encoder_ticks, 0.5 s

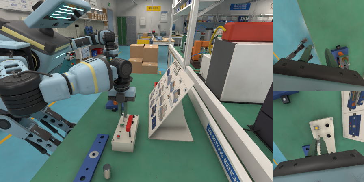R joints 114 62 -81 98 -93 93 -40, 523 -375 93, 1 1 -100, 97 -25 1, 11. L joints 130 44 -88 113 -80 95 115, 463 182 166, 0 -1 -100, 71 -71 1, 45. Torso joints 366. Base. Camera 506 -919 449, 13 90 -42, 99 -14 0
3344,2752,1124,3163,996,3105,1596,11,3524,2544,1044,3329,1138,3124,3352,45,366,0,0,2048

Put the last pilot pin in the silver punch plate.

3399,2685,1147,3203,1036,3174,1706,0,3525,2544,1045,3328,1139,3125,3351,45,365,0,0,2048
